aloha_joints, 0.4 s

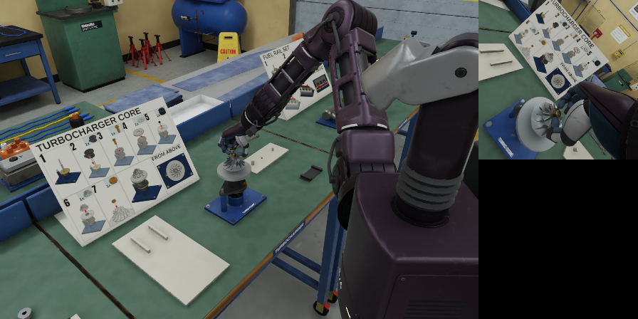R joints 2 137 -53 117 -120 3 -103, 326 -502 175, 0 0 -100, 91 -42 0, 11, tips 14 23 90, 15 56 92, 5 37 62, -8 34 55, -18 33 50. Torso joints 687. Base. Camera 252 360 716, 6 -84 -54, -100 -5 -3
[0.041, 2.392, -0.925, 2.038, -2.100, 0.050, -1.795, 0.13, 0.014, 0.023, 0.090, 0.015, 0.056, 0.092, 0.005, 0.037, 0.062, -0.008, 0.034, 0.055, -0.018, 0.033, 0.050, 0.687, 0.000, 0.000, 0.000]

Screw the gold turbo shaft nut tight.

[-0.217, 2.348, -0.943, 1.639, -2.567, -0.812, -2.017, 0.14, 0.015, 0.023, 0.091, 0.015, 0.056, 0.092, 0.005, 0.037, 0.061, -0.008, 0.034, 0.055, -0.017, 0.033, 0.049, 0.687, 0.000, 0.000, 0.000]
